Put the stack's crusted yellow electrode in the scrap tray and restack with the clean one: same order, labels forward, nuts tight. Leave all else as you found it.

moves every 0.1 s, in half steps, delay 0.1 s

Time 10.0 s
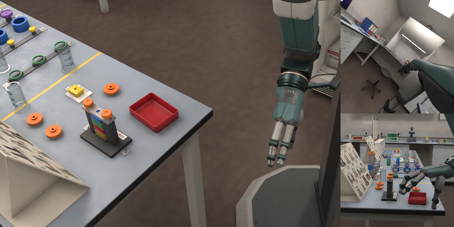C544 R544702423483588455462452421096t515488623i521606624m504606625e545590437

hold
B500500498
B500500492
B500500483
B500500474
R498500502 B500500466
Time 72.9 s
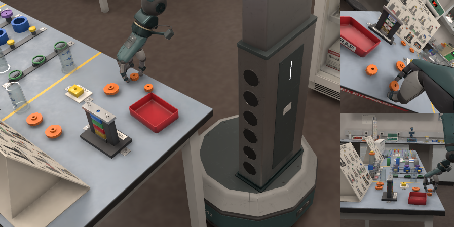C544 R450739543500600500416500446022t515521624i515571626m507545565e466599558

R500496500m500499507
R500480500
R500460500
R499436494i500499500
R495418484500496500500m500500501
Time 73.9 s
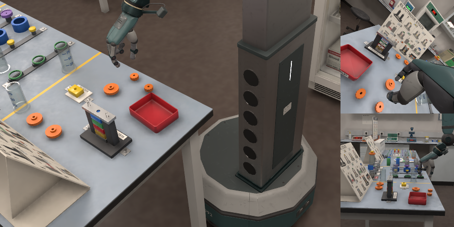C544 R447715532500600500420500440022t515521624i515573626m507543574e471574554

R477470403500486500500
R477478400500488500500
R475482397500488500500
R475488399500488500500
R477492402498490500500
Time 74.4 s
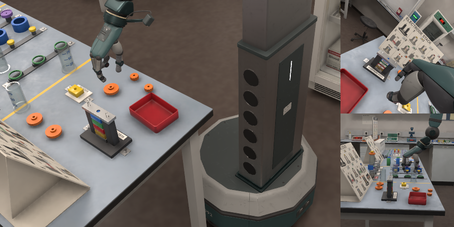C544 R440707504500600501429501430022t515521624i515573626m507543574e479572546

R478496408498492500500
R481496420498492502500
R487498439
R490498457500496500500
R494500473
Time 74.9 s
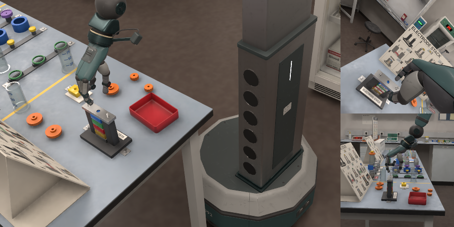C544 R435706483500600500433500425022t515521624i515573626m507543574e482579541

R497500486
R499500494498500502500
hold
hold
R502500502500500500500i500501500
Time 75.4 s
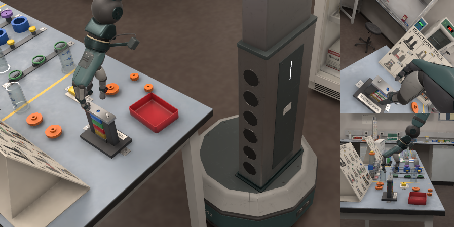C544 R434706480500600500434500425022t515521624i515573626m507543574e482580541

Rt500496501i500506501m499500505
Rt500485502i501517502m499503522
R500498500t500475500i503522500m498525543
Rt500473498i502522498m496557543
Ri505517497m499558525
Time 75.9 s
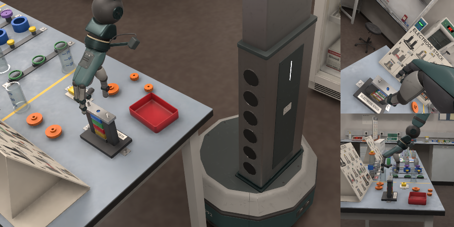C544 R434706480500600500434500425047t515506626i516589627m505548600e482580541

R500500500i504509498m501531506
Rm501513499
hold
hold
R500502500t500506501i500497501m500497500
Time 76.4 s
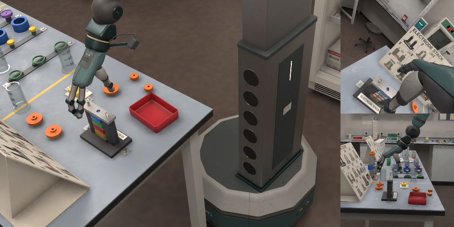C544 R434706480500600500434500425096t515488623i521605624m504605625e482580541

R500506500t500516501i500488501m500488500
R502508500t500515501m500488500
R502508500t500512500i500489500m500488500
R500512500t500512500i500489500m500488500
R500514502t500513500i500489500m500488500
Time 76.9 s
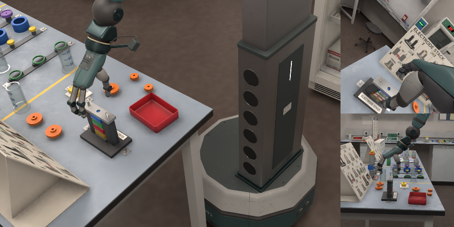C544 R434708480500600500434500425073t515505625i521592626m504592625e482581541

R500516502t500510500i500489500m500488500
R500514500t500503500i500495500m500495500
R500512500t500502500i500495500m500495500
R500512500t500500499i500498500m500499500
R500512500t500505499i500496499m500497499
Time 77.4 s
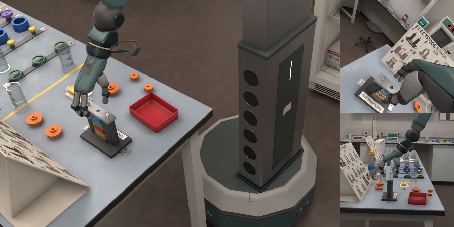C544 R434712480500600500434500425046t515517625i521578626m504577625e482586540

R500508500t500501500i500498500m500499500
R502506500t500504500i500496500m500498500
R502506502t500499500i500499500m500500501
R500506502t500499500i500501500
R500504500
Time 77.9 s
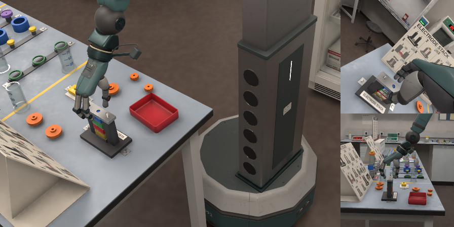C544 R434714480500600500434500425040t515520624i521574625m504575626e481588540

R500504500i500501500m500500499
hold
R500502500
Rt500504500i500495500m500496500
hold
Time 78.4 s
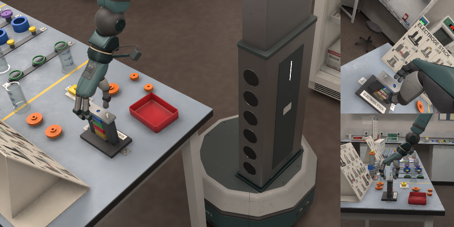C544 R434715480500600500434500425041t515519624i521575625m504575625e481588540

Rt500504500i500495500m500496500
Rt500503500i500495500m500496500
Rt500503500i500495500m500496500
Rt500503500i500495500m500496500
Rt500503500i500495500m500496500
